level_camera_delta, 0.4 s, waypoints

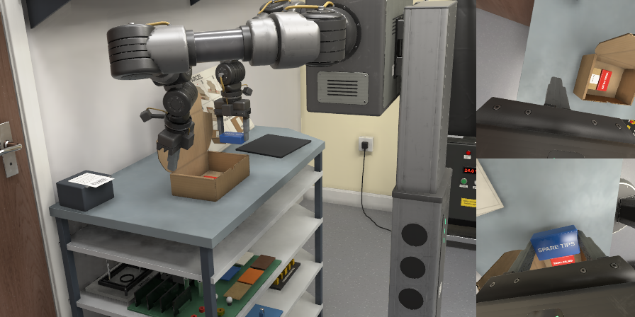R -40 510 1748, 0 100 0, 90 0 -43, 79. L -200 478 1387, -21 93 28, 43 -17 89, 0. Base. Camera 628, -2 32 95, 100 5 0

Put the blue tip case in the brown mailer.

R459508426500500500490 L500500500 B500500500
